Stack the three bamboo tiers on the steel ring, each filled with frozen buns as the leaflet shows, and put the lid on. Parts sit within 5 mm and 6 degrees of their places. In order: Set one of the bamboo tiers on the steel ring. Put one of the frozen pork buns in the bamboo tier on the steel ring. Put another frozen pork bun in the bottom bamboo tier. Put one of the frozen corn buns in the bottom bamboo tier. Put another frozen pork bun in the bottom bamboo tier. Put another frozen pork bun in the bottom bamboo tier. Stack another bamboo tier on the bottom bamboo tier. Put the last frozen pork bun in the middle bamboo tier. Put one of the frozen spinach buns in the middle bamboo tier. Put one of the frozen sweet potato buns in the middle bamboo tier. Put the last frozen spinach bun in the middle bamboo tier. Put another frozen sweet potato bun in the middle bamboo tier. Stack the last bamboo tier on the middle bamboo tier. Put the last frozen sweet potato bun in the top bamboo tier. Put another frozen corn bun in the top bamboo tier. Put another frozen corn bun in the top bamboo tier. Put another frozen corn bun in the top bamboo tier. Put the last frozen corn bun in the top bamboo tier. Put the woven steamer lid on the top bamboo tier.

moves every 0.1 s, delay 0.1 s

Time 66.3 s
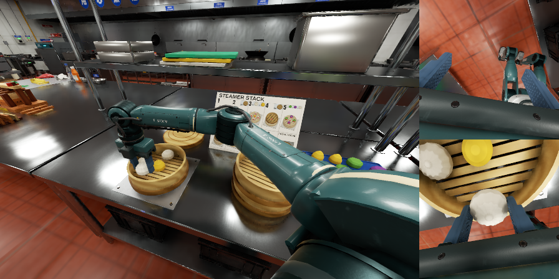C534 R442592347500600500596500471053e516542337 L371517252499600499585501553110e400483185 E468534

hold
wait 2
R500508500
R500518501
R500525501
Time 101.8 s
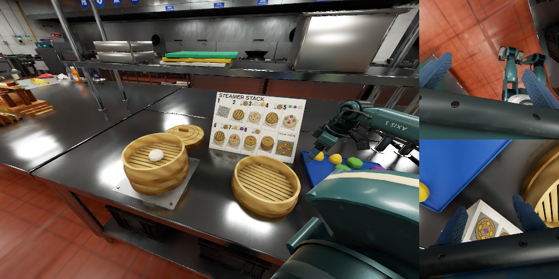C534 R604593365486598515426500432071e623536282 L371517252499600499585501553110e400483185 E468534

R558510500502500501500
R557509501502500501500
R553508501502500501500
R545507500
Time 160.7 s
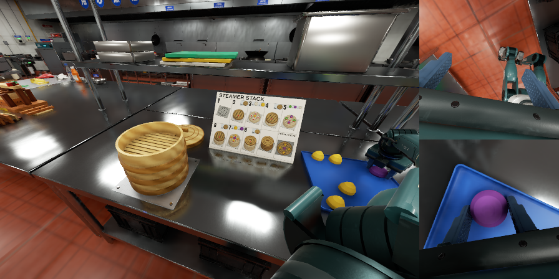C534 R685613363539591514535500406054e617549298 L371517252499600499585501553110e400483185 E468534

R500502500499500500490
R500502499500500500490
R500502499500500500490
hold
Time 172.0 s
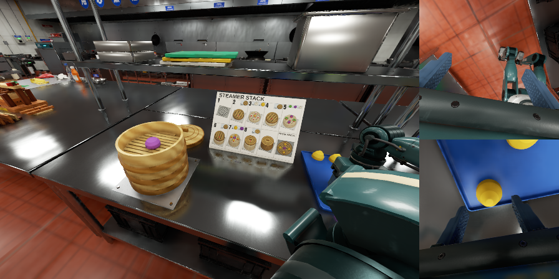C534 R612602327498600491596499471067e624543258 L371517252499600499585501553110e400483185 E468534

R500522500507500498500
R500522499
R500517500
R500512500500500500460
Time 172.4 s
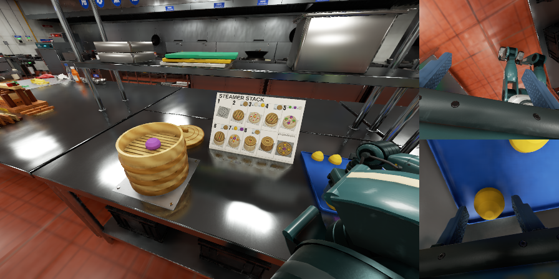C534 R612612326501600500596499471067e623547253 L371517252499600499585501553110e399483185 E468534

R500506500500500500460
R500503500500500500460
R500501500500500500460
R500501500500500500460
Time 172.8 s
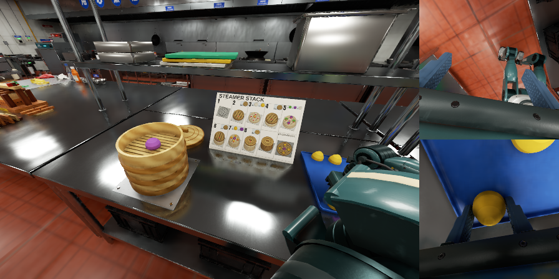C534 R612615327501600500596499471048e623547254 L371517252499600499585501553110e399483185 E468534

R500501500500500500490
R500500500500500500490
R500500500500500500490
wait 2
R500489500e500501496
R498477500e500499496
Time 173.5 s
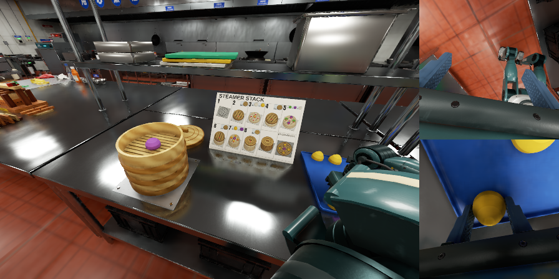C534 R612614326501600500596499471048e623547253 L371517252499600499585501553110e399483185 E468534

R489466501e501496499
R477463502e501496507
R463469505
R451478507
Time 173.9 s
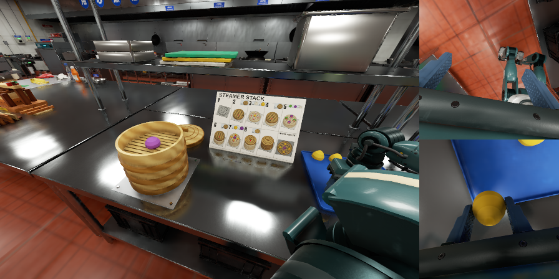C534 R606600327502600500596499471048e623545253 L371516252499600499585501553110e400483185 E468534

R445483506
R444484506e501500537
R445484506e499501542
R445483507e496499548
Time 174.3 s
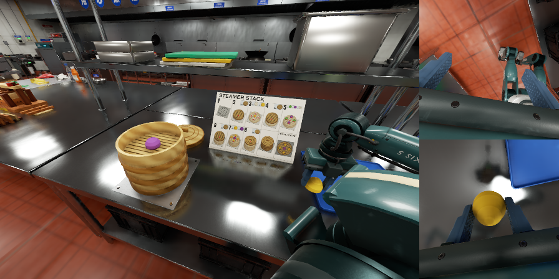C534 R583593330502600500596498471048e624544266 L371517252499600499585501553110e400483185 E468534

R445483507
R445484506
R445484506
R445484506
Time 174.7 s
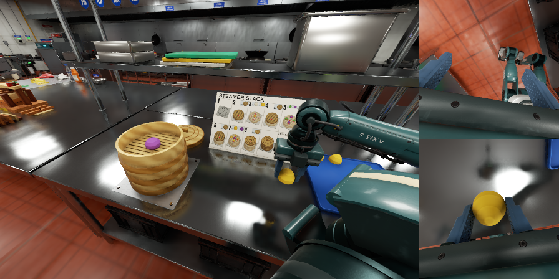C534 R560586333502600500596499471048e621542287 L371517252499600499585501553110e400483185 E468534

R446483507
R445483507
R445484507
R445484506
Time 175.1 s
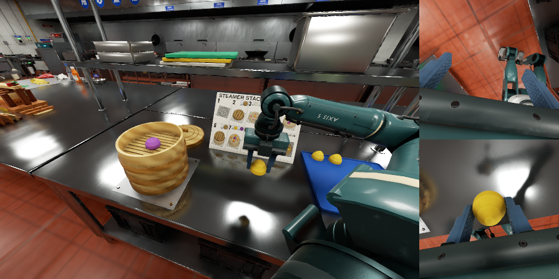C534 R540580335501600500596499471048e609537312 L371517252499600499585501553110e400483185 E468534

R445483506
R444483506e450484537
R445484507e447483531
R445483507e446484526
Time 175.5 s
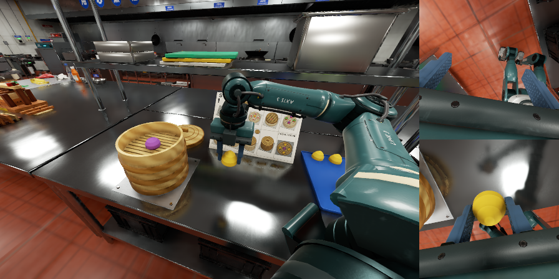C534 R514572338501600500596499471048e590532330 L371517252499600499585501553110e400483185 E468534

R445484506e446487521
R445484506e445487516
R445486507e446487511
R443487507
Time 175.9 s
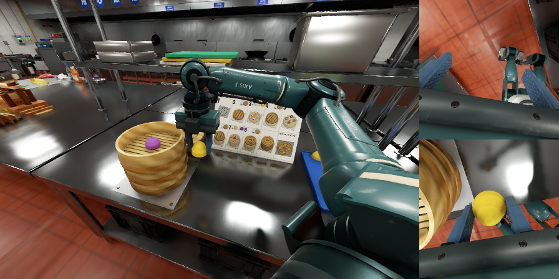C534 R491565341501600500596499471048e567526340 L371517252499600499585501553110e400483185 E468534

R443491507
R443493507
R443497508
R443500508
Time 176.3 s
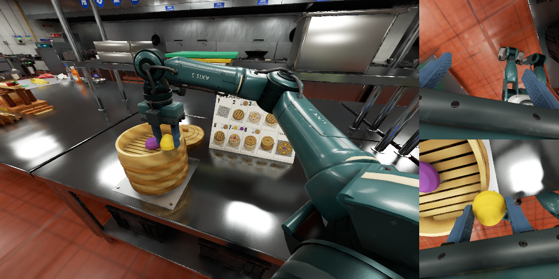C534 R470562343501600500596499471048e543521341 L371517252499600499585501553110e400483185 E468534

R449503507
R456504506
R466504505
R477504504
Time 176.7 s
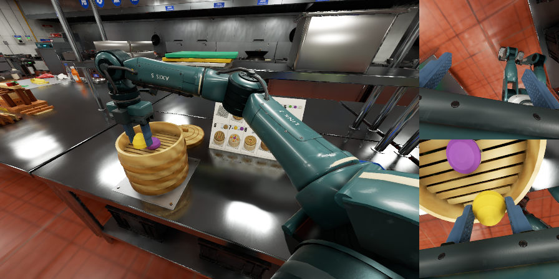C534 R446562346501600499596499471048e521521337 L371517252499600499585501553110e400483185 E468534

R489503503
hold
hold
R501500501
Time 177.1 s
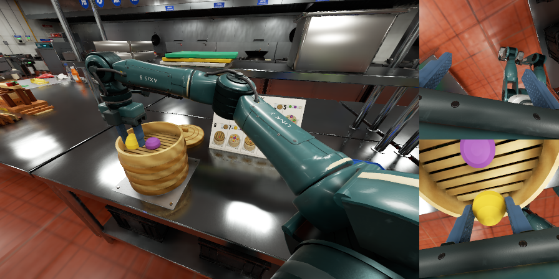C534 R442563347501600500596499471048e514521334 L371517252499600499585501553110e400483185 E468534

hold
hold
R500509500
R500518501
R500525501
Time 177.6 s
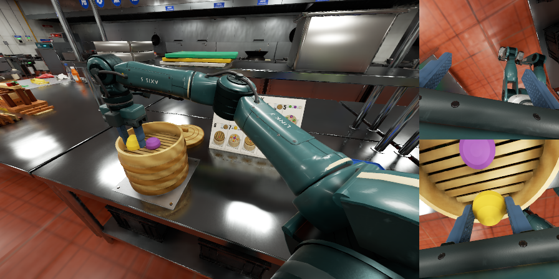C534 R442566347501600500596499471048e515522335 L371517252499600499585501553110e400483185 E468534

R500526501
R500522500
R500516500
R500511500
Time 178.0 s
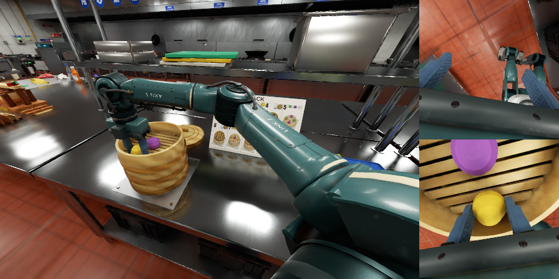C534 R442575347501600500596499471048e516527336 L371517252499600499585501553110e400483185 E468534

R500508500500501500514
hold
hold
hold
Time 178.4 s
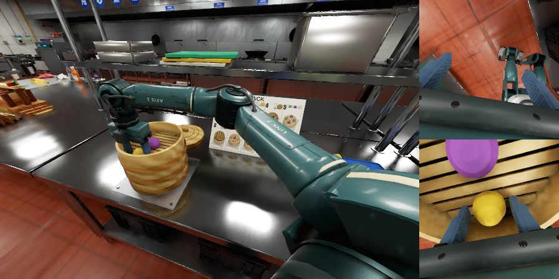C534 R442578347501600500595499470062e516529336 L371517252499600499585501553110e400483185 E468534

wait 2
R500489500
R501477501
R507465501
R517462503
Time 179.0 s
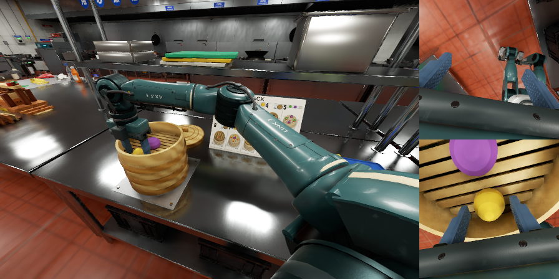C534 R442574347501600500595499470062e516527336 L371517252499600499585501553110e400483185 E468534

R534473506501501500500
R548488509502503499500
R555497510502503499500e554495512
R556499509502503499500e554497509
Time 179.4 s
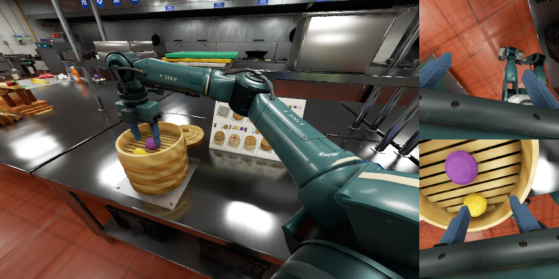C534 R452563349500600501595500469062e528522339 L371517252499600499585501553110e400483185 E468534

R556500509502503499500
R556501510502503498500
R557502510501503498500
R556503509501503499500
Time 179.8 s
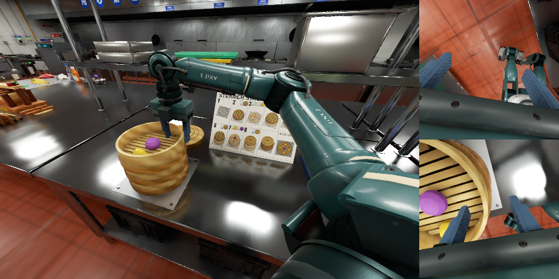C534 R478563353502600505593500464062e550522342 L371517252499600499585501553110e399483185 E468534

R556504509501503499500
R555505510501502499500
R556507510501503499500
R556508510502503499500
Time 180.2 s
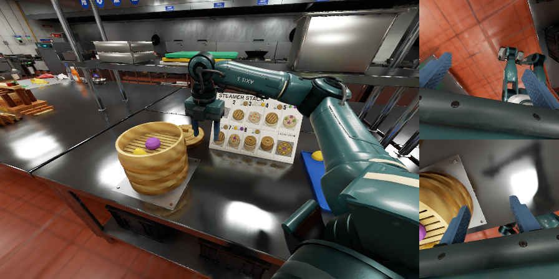C534 R501564357503600507592500461062e572525338 L371517252499600499585501553110e400483185 E468534

R555509509502503498500
R554510509502503498500
R554512509502504498500
R555513510502504498500
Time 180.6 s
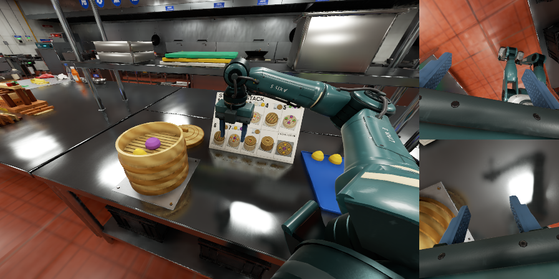C534 R525568361505599510590500457062e590531330 L371517252499600499585501553110e400483185 E468534

R555514510502503498500
R554514509501503499500
R553513509501503499500
R554513509502503498500
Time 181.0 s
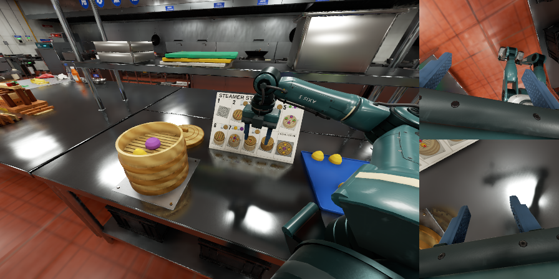C534 R548573365507599512588499452062e605536318 L371517252499600499585501553110e399483185 E468534

R554514509502503498500
R555514509502503499500
R554514509502503499500e515509474 Le501500500
R555513510502503498500e512510477
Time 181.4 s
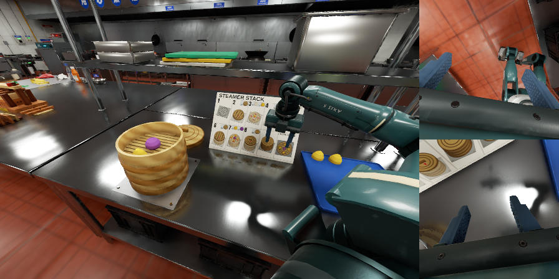C534 R570579369510599514586499449062e614539305 L371517252499600499585501553110e400483185 E468534

R554513510502503499500
R554514509502503499500
R554514509502503498500
R554513509502503498500
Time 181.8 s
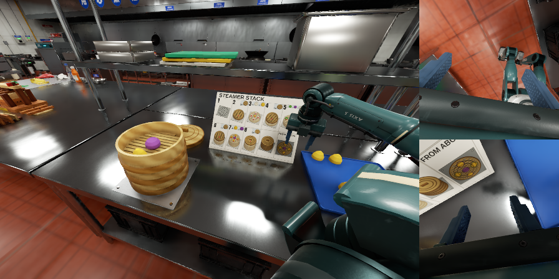C534 R590584372511598516584499446062e618541296 L371517252499600499585501553110e400482185 E468534

R554513509502503499500
R553513509502503499500e502503493
R554514509502503498500e500504499
R554514510502503498500
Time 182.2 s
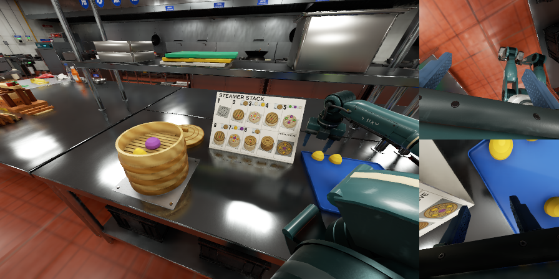C534 R616590376514597518581499442062e620542292 L371517252499600499585501553110e400482185 E468534

R555514510503503498500
R553513509502503499500
R548511509502503499500
R540510509502502499500
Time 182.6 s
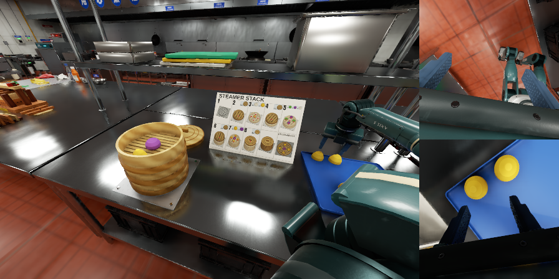C534 R636596379517597519579499439062e619542295 L371517252499600499585501553110e400483185 E468534

R531508506502501498500
R521504505501501499500
R510502503501501499500
hold
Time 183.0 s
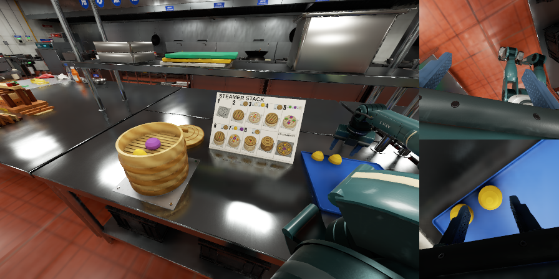C534 R652600382518596521577499437062e616541301 L371517252499600499585501553110e400483185 E468534

hold
hold
R499511501500500501497
R498522502
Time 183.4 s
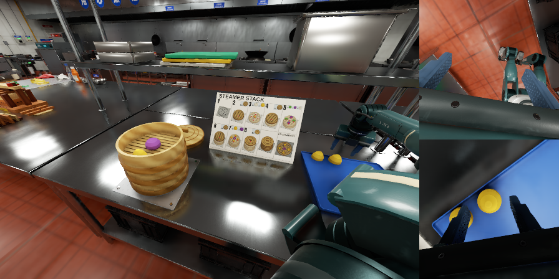C534 R654600382519596521577499436062e616541301 L371517252499600499585501553110e400483185 E468534

R498528502
R499527501
R500522500
R500514500500500500460
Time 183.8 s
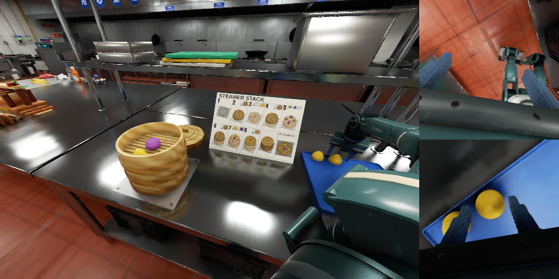C534 R653611383518596521577499436059e615541304 L371517252499600499585501553110e400483185 E468534

R500507500500500500460
R500503500500500500460
R500502500500500500490
R500502500500500500490
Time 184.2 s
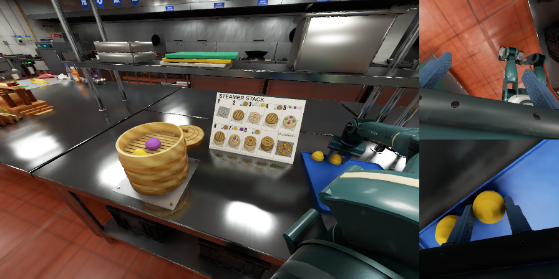C534 R653614383518596521577499436046e614541305 L371517252499600499585501553110e400483185 E468534

R500502500500500500490
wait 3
R500491500e502504496
R498479500
R490468499500500501500
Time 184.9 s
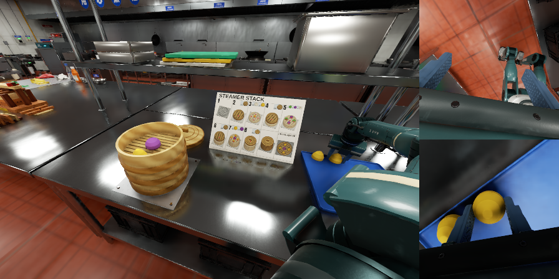C534 R653613383518596521577499436046e614541305 L371517252499600499585501553110e400483185 E468534

R480463498499499500500
R466468497499498500500
R454477496500497500500
R447483495500497500500
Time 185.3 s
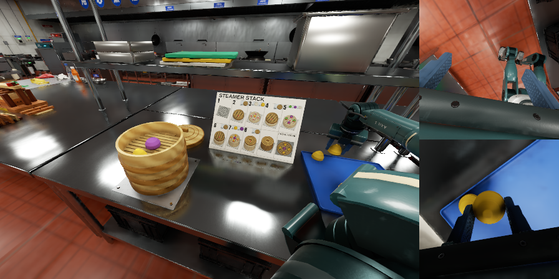C534 R645599382518596521578499437046e617542298 L371517252499600499585501553110e400483185 E468534

R446485495500497500500e503504492
R445485495499497501500
R445485495499496501500
R444485495499496500500
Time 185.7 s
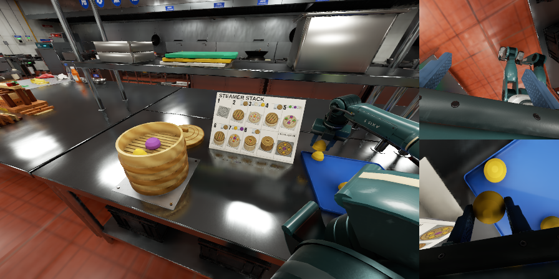C534 R620591380517596522581499441046e619543293 L371517252499600499585501553110e400483185 E468534

R445484495500497500500
R445484495500497501500
R445485495499497501500
R446485495499497501500
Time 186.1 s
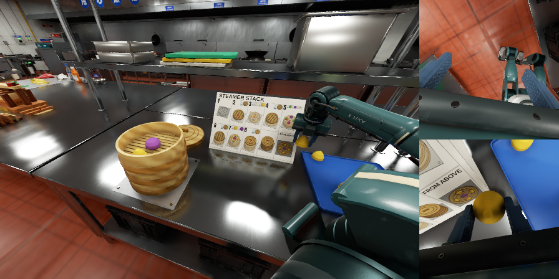C534 R600585378516596523583500444046e618541296 L371517252499600499585501553110e400483185 E468534

R445484495499496500500
R446484495499496500500
R445484495500497500500
R446485495500497500500
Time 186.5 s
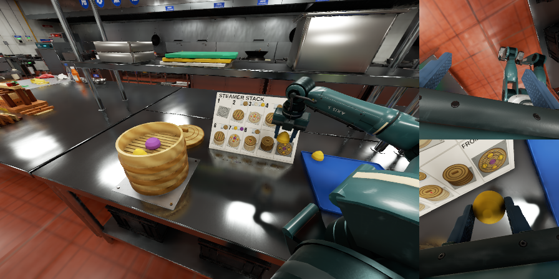C534 R575578376515596523586499449046e614539305 L371517252499600499585501553110e400483185 E468534

R446484495500497501500
R446484496500497501500
R446484496500497500500e472487529
R447484495500497500500
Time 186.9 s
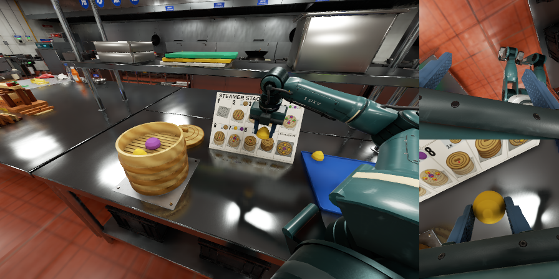C534 R555572375513596524588500452046e605536317 L371517252499600499585501553110e400483185 E468534

R446483495500497500500
R446486496499496500500
R445487498500496500500
R445489499500496500500
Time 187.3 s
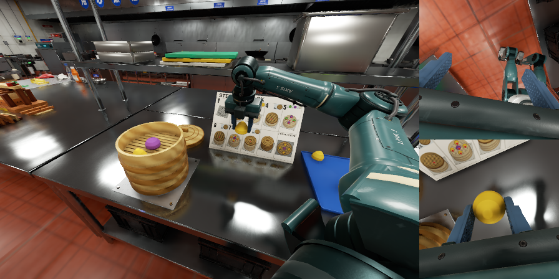C534 R529565373513596524590499457046e592530329 L371517252499600499585501553110e400482185 E468534

R445490500500496501500
R444492502500496501500
R444495504e452488514
R444497506501497500500
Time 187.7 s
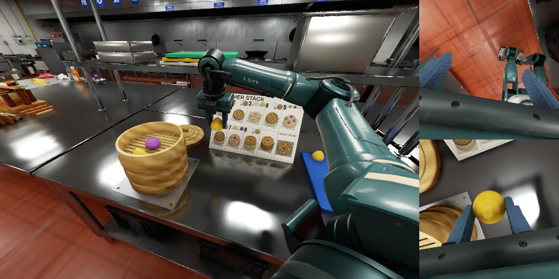C534 R506561373511596525592499462046e573525338 L371517252499600499585501553110e400482185 E468534

R444498507501497500500
R446502509501497500500
R445503511501497501500
R445504511500497501500
